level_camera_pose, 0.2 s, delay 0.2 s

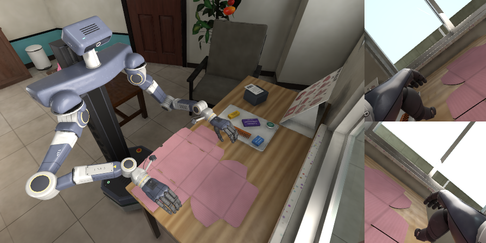R -59 783 315, 50 79 -36, 64 -62 -46, 66, tips 15 7 124, 21 87 126, 4 87 125, -12 88 122, -27 90 109. L 226 783 651, 43 79 -44, -55 62 56, 66, tips 15 -7 124, 21 -87 126, 4 -88 125, -12 -88 122, -27 -90 109. Base. Camera 1621, -2 70 71, 100 2 0
R485696329550579464564438454066t500500500i500500500m500500500r500500500l500500500 L557696413543579456445562556066t500500500i500500500m500500500r500500500l500500500 B500500500

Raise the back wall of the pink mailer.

R485701329550579464564438454065m500501500 L556701413
